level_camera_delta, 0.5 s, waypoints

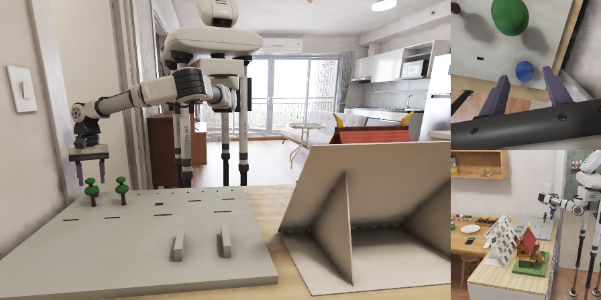R -450 267 706, 1 99 -11, -87 -5 -50, 50. Base. Camera 344, 0 23 97, 100 1 0

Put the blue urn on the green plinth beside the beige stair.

R501535499500499500500 B500500500
